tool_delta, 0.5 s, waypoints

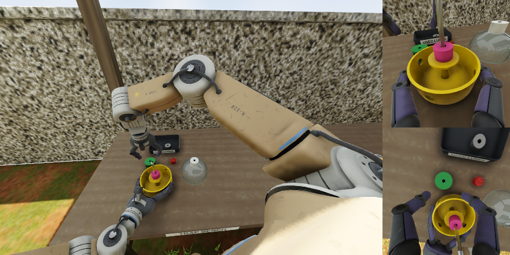R -193 440 402, -4 98 20, 98 -1 20, 63, tips 0 -40 146, 0 39 147. L -148 506 313, 23 29 93, 97 0 -24, 126, tips 0 67 147, 0 -75 146. Base. Head -41 35. Camera 543, 0 58 82, 100 0 0

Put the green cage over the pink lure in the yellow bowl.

R523491523500501500501t500500500i500501500 L500500500500500500485t500483503i500525507 E502500
